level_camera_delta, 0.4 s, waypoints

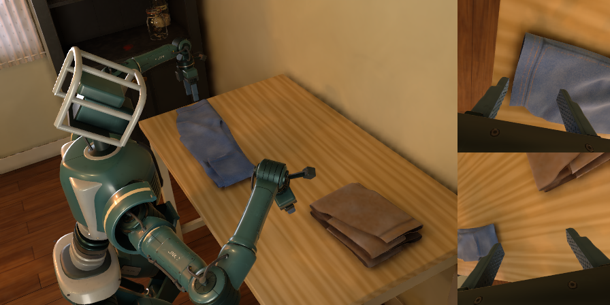R 56 867 998, 14 80 58, 38 50 -78, 90. L -248 954 1756, 6 99 -9, 44 -11 -89, 70. Base. Camera 1834, -6 58 81, 99 10 0

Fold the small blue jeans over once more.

R500500500500500500500 L497564499501501501500 B500500500
